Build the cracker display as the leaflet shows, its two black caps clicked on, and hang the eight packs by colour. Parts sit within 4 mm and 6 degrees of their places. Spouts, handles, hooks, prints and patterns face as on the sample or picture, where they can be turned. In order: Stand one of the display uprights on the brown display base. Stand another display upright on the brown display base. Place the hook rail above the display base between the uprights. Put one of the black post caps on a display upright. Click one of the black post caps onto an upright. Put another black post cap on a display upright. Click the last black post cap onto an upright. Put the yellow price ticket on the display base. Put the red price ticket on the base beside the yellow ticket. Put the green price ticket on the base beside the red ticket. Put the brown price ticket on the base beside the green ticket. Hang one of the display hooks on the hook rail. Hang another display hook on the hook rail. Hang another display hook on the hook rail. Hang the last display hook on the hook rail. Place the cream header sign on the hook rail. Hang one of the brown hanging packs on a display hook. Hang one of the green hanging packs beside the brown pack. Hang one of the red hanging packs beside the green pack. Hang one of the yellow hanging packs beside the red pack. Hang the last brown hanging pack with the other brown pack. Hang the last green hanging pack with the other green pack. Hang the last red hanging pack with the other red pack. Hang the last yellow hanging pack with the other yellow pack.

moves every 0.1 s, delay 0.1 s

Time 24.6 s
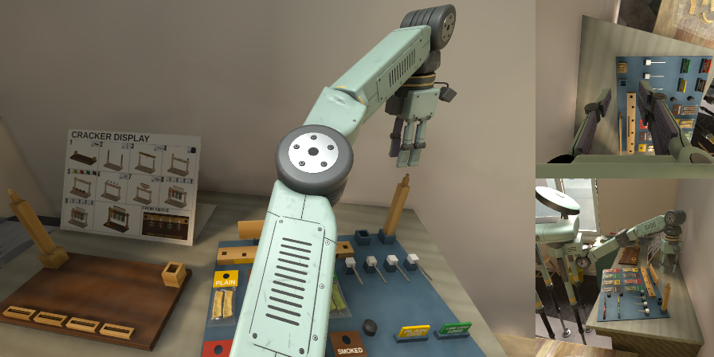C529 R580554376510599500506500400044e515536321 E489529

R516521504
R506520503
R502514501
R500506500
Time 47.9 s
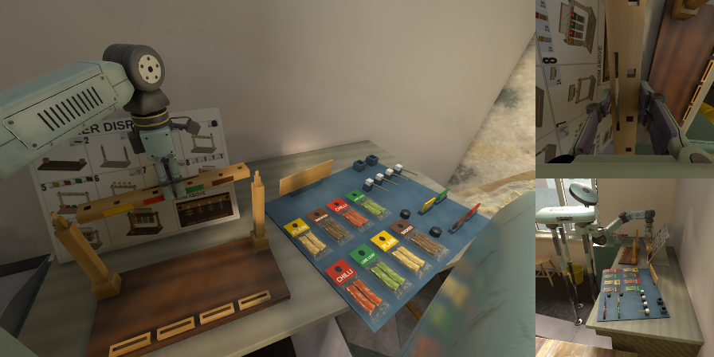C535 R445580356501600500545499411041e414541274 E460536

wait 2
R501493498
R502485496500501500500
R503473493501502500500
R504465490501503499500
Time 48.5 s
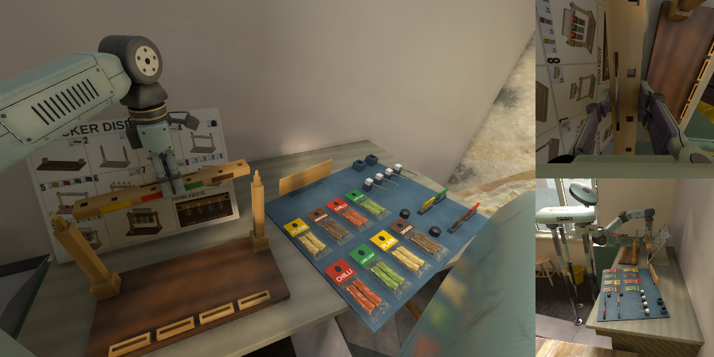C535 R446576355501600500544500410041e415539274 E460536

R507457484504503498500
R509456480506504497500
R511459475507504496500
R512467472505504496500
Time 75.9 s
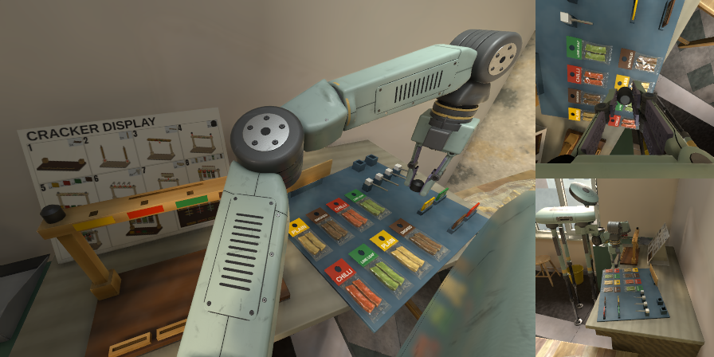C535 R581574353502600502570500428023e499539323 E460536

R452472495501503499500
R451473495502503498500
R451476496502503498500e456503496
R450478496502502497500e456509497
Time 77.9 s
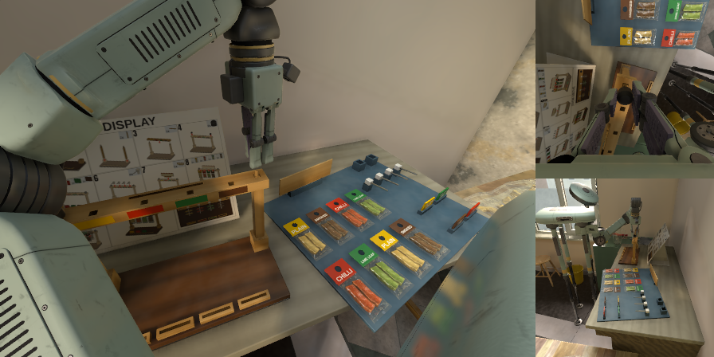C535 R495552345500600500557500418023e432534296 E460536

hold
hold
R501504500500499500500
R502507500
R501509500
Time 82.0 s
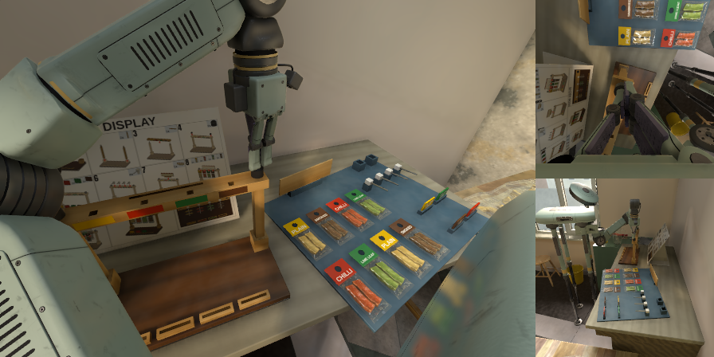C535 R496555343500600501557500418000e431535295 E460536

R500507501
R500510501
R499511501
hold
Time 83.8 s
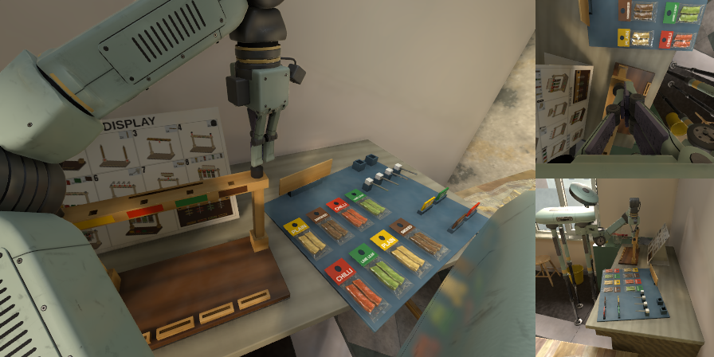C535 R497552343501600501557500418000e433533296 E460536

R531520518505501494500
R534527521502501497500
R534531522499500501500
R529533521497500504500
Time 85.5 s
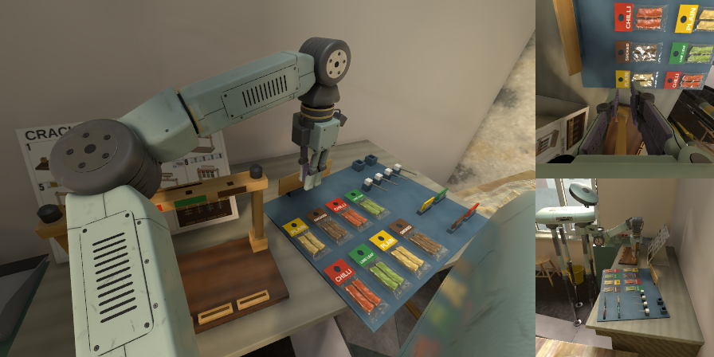C535 R524578361500600500556500417019e450541315 E460536

B478476500
B473471500
B469466500
B466462500
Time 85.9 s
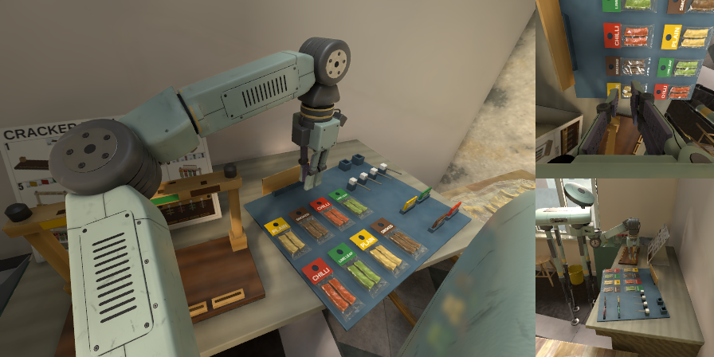C535 R524578361500600500556500417019e450541315 E460536

B463460500
B462459500
B463460500
B465461500
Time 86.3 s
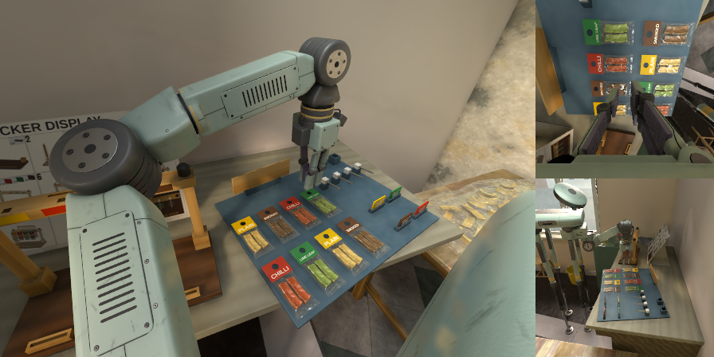C535 R524578362500600500556500417019e447541315 E460536

B466462500
B470467500
B474472500
B479478500
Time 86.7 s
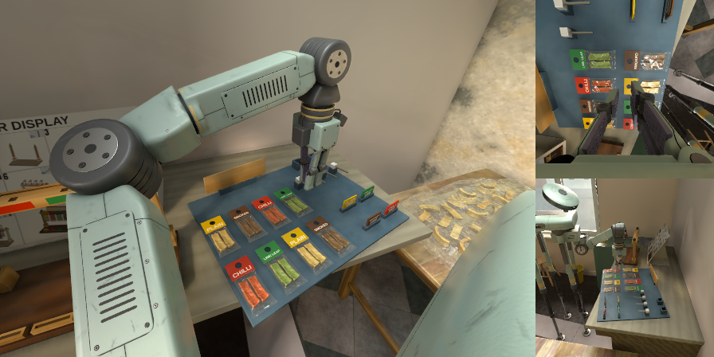C535 R524578361500600500556500417019e450541315 E460536

B485484500
B492492500
hold
hold
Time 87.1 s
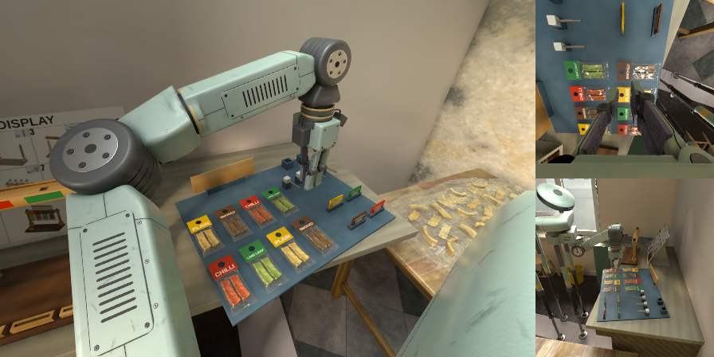C535 R524578361500600500556500417019e450541315 E460536

hold
hold
hold
hold
E501500
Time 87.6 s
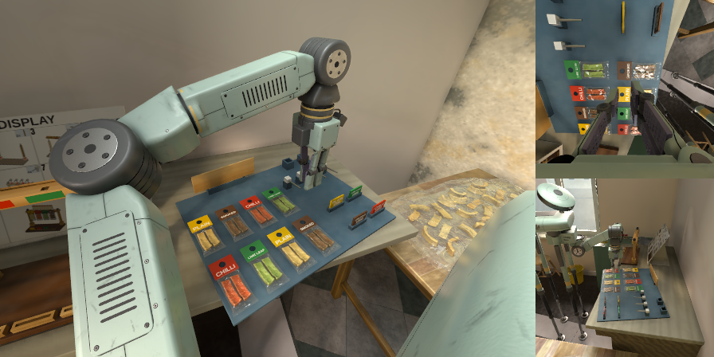C535 R524578361500600500556500417019e450541315 E460536

E516500
E542500
E568500
E577500
E563500
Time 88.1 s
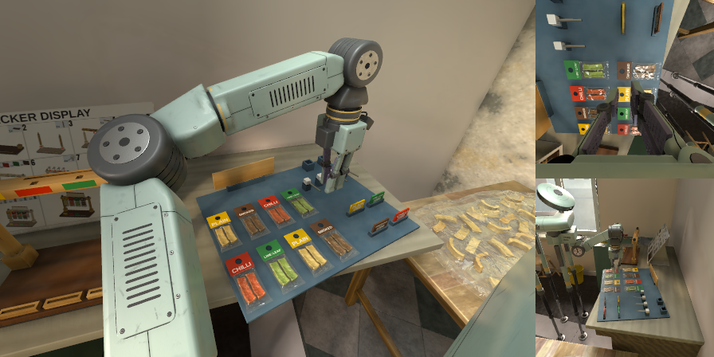C535 R541578357500600500544500410019e462541321 E467536

hold
hold
hold
hold
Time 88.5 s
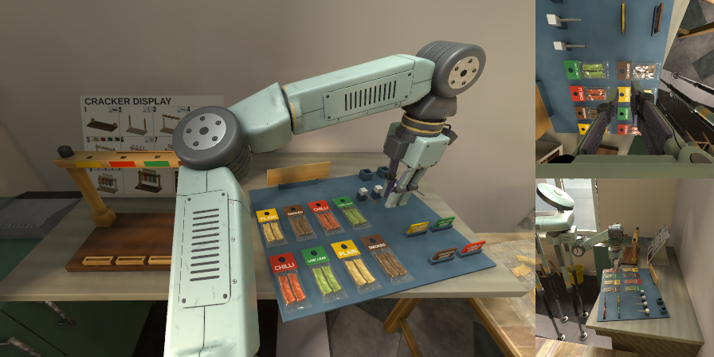C535 R567578346500600500524500403019e482541327 E480536

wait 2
R501500500
R506502502
R514505504
R526509507
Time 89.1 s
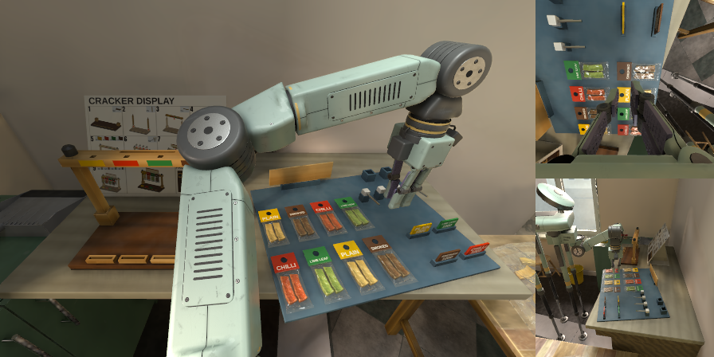C535 R569579346500600500524500403019e483541327 E480536

R537514510500501500500
R544519512
R546523512
R543528511
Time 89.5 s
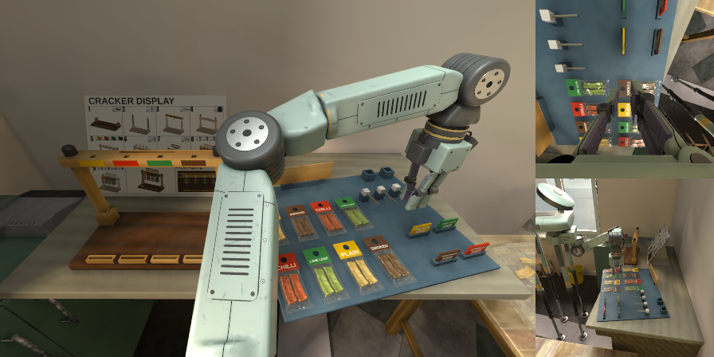C535 R582584349500600499523500403019e497544329 E480536

R538532510501501499500
R528532508
R518527505
R509521503
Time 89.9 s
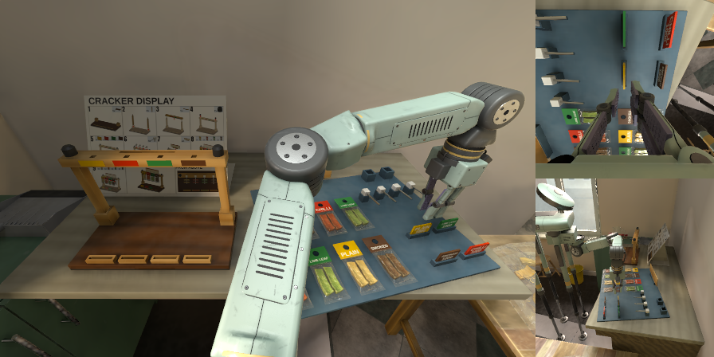C535 R598597353500600500522500402019e512551330 E480536

R504515501
R500507500500500500500
hold
R500500500
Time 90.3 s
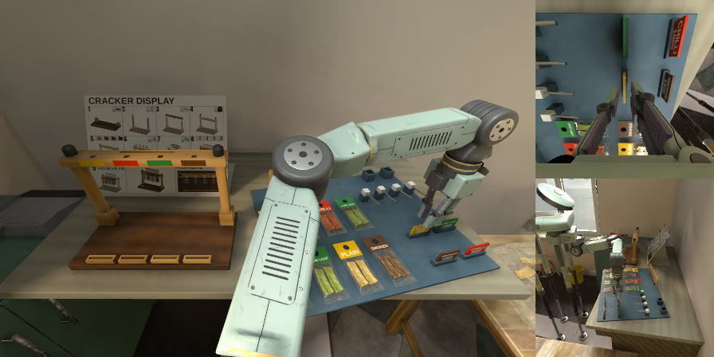C535 R601603354500600500522500402019e514554331 E480536

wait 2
R500505500
R500510500
R500516501500501500500
R500519501
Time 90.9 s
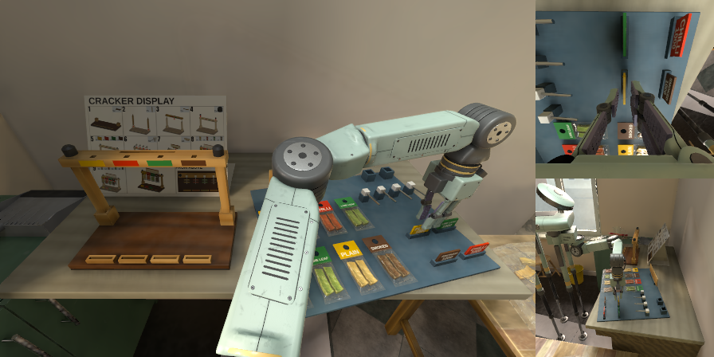C535 R601605354500600500522500402019e514555331 E480536

R500516500
R500511500
R500505500
R500502500
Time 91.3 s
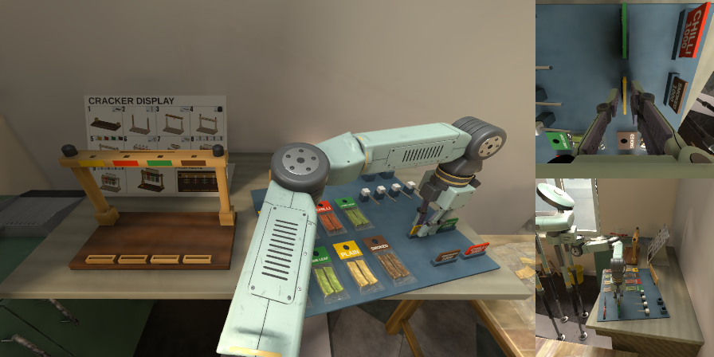C535 R601612354500600500521500402019e513558332 E480536

hold
R500500500500500499481
hold
R500500500500500500500
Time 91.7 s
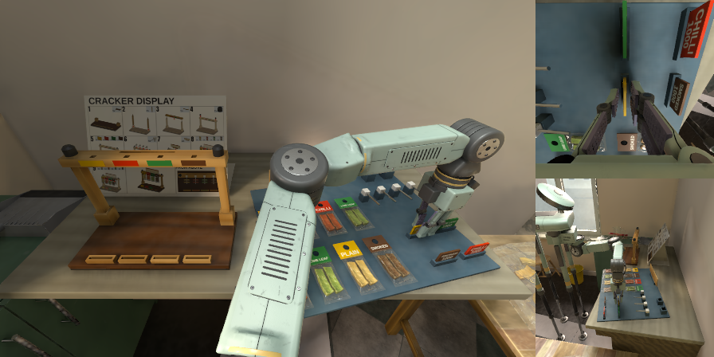C535 R601612354501600500521500402017e513558332 E480536

hold
hold
hold
hold
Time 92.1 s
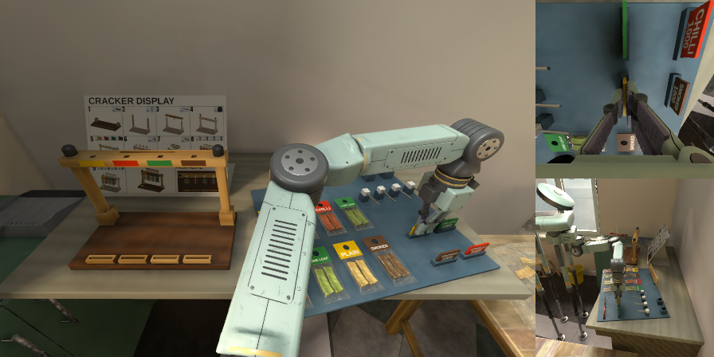C535 R601612354501600500521500402004e513558332 E480536

hold
hold
hold
R500492500
R499484500
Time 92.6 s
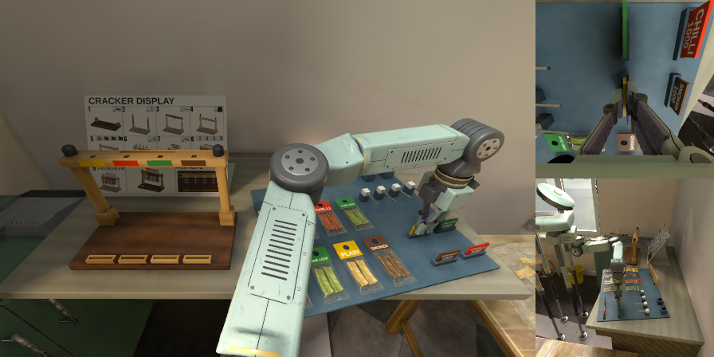C535 R601612354501600500521500402004e513558332 E480536

R497474499
R493468499
R482468499
R470474497500501500500
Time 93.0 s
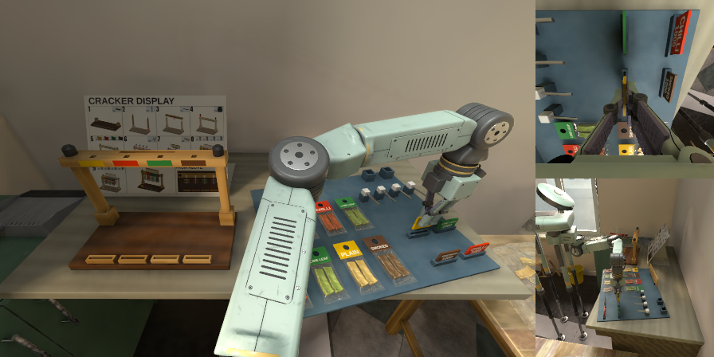C535 R599602354501600500521500402004e512554331 E480536

R458482496
R449487495499502501500
R444489494499502501500
R443490494
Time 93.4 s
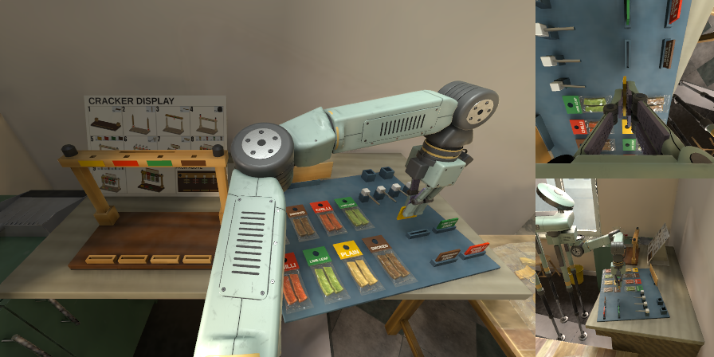C535 R586594353501600501520501402004e496548331 E480536

R444491494499502500500
R443492494
R443493494499502501500
R443494494499502501500
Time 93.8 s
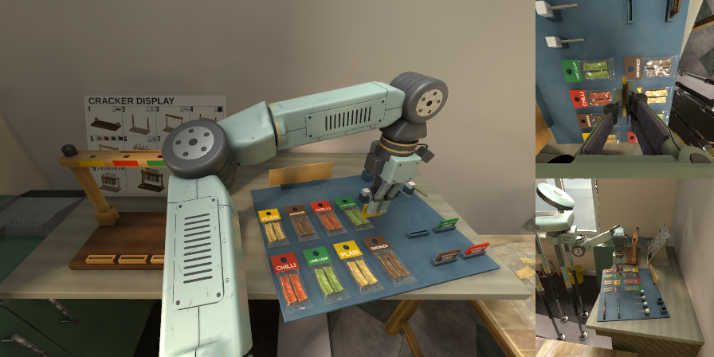C535 R559590350502600501517500401004e473546327 E480536

R444495494499502501500
R442495494500502501500
R443496494500502500500e454511477
R443497494499502500500
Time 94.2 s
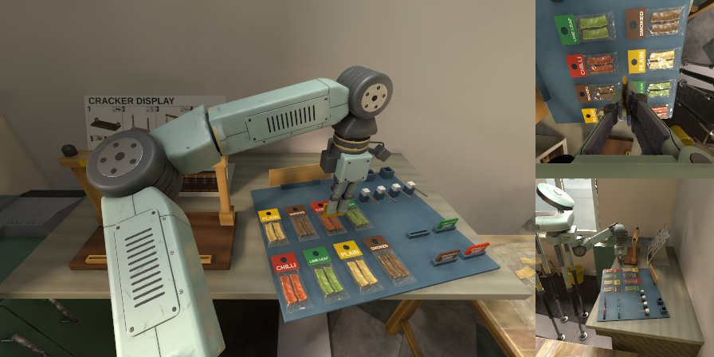C535 R536587347501600501514501401004e452547319 E480536

R443498494499502501500
R443499494499502501500e461502465
R442499494499502501500e460498458
R443499494500502500500e465500458
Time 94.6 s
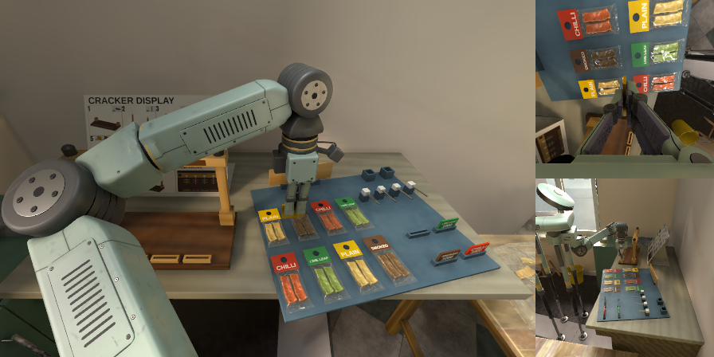C535 R511586345501600500511500401004e433551307 E480536

R445499494500502500500e470496455
R444499494499502501500e473499456
R444499494499502501500e478498457
R442500495500502500500e480499455
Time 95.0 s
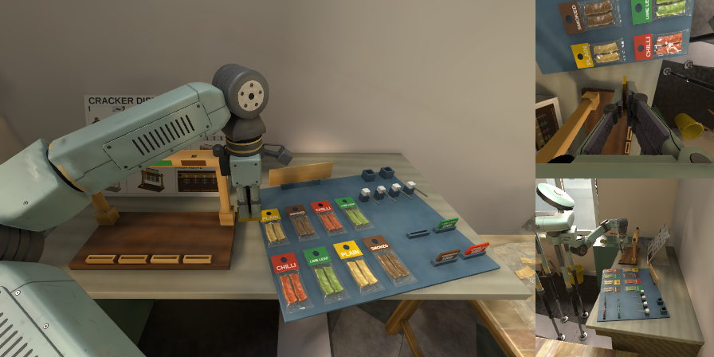C535 R488585342501600500509500400004e420551288 E480536

R443501494500502500500e483501458
R443502494500502501500e488497458
R444503494e490499462
R445503494500501501500e491505468
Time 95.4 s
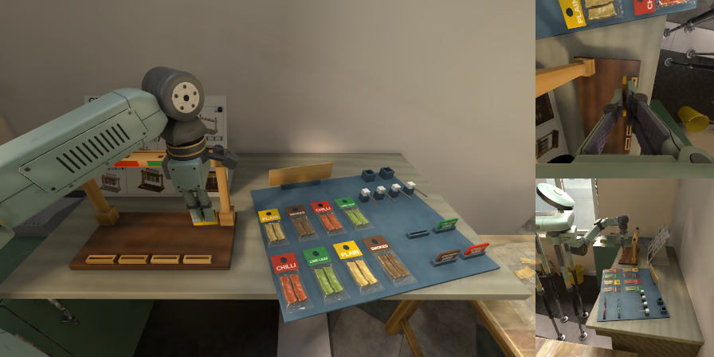C535 R463586340501600500505500400004e412551269 E480536

R444505494500502500500e495499467
R444506494e497499470
R444506494500502501500e496506477
R445507495e495510481
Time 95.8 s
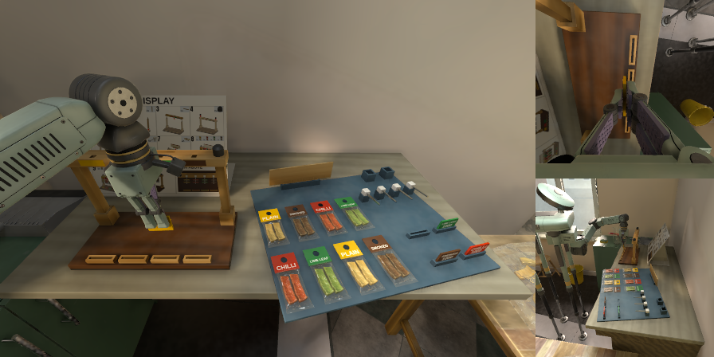C535 R439588337502600500503499400004e409551255 E480536

R445508495500502501500e500498481
R446508494e501496484
R452512495500501501500e499503489
R460519496500501501500e496512493
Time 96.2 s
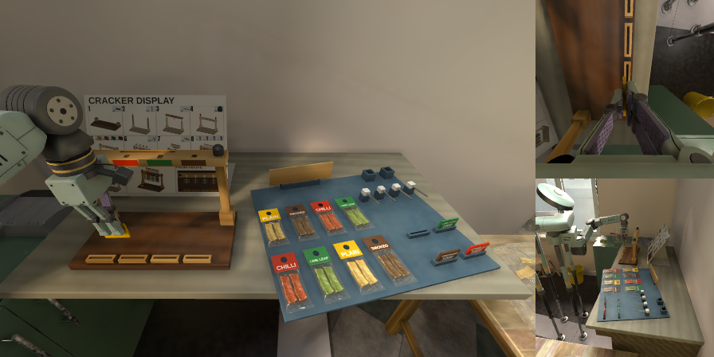C535 R416591335501600499501499400004e408552248 E480536

R476524498e496513494
R487526499e496514496
R495522500
R499516501
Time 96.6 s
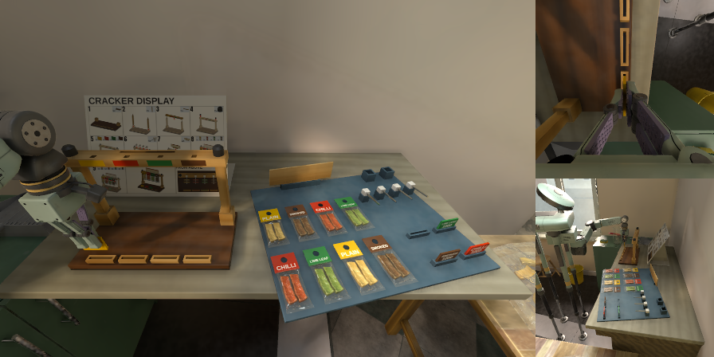C535 R404600333501600499500499400004e407558245 E480536

R501508500
R501502500
hold
hold
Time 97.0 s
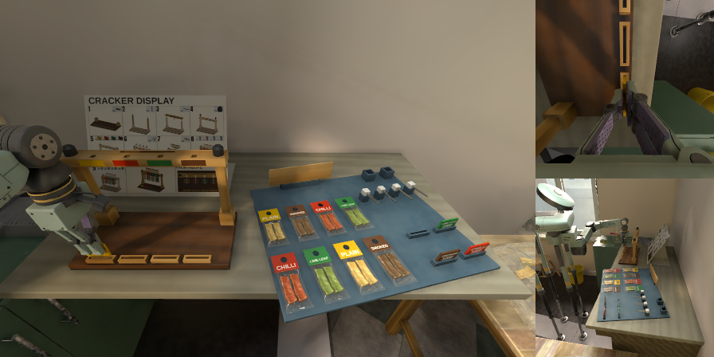C535 R403605333500600499500499400004e406560245 E480536

hold
R499503500501501500500
R499506500
R499509500
R500509500
